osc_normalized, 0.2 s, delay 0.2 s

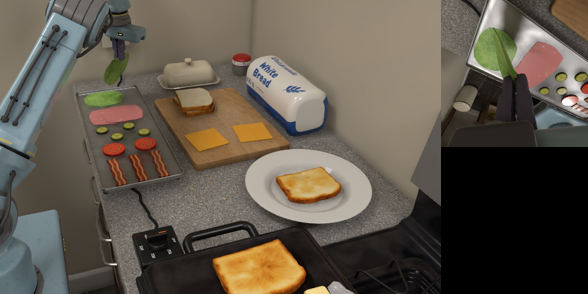R 402 552 156, -2 4 -100, 70 -72 -4, 3. Base. Camera 226 -695 626, 30 80 -52, 94 -35 1

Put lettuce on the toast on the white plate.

[0.130, -0.266, 0.008, 0.006, -0.003, 0.036, 0.84, 0.000, 0.000, 0.000]
